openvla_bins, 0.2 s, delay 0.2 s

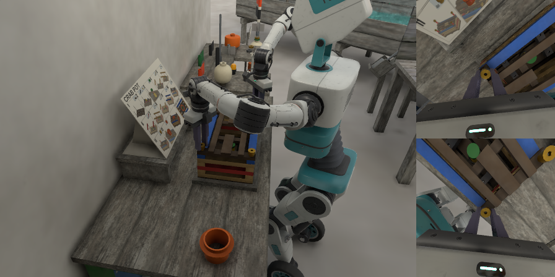R 230 -137 1424, 0 81 58, -44 -52 73, 28. L -26 25 1200, 1 82 58, 68 -43 60, 28. Base. Camera 900, -1 -81 -58

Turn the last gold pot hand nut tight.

128 128 128 129 195 175 29 128 128 128 129 200 178 28 128 128 128
